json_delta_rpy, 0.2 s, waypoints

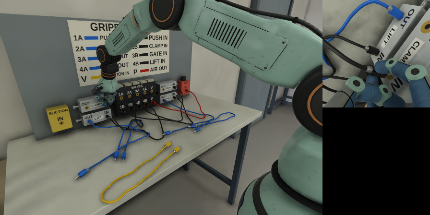R 721 106 125, 34 1 -94, 94 1 34, 19, tips 0 28 102, 12 -1 142, -12 0 143. Base. Camera -42 385 413, 72 -58 -37, -63 -78 -1

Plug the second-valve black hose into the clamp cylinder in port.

{"arm": {"position": {"x": 4.2, "y": -0.6, "z": 1.0}, "rotation": {"roll": -0.3, "pitch": 1.5, "yaw": 0.0}, "grip": 0.03, "thumb": {"thumb_x": 0.0, "thumb_y": -0.1, "thumb_z": 0.1}, "index": {"index_x": -16.3, "index_y": -0.2, "index_z": -8.3}, "middle": {"middle_x": 15.3, "middle_y": -1.1, "middle_z": -7.2}}, "base": {"forward": 0.1, "left": -0.1, "turn_left": 0.0}}
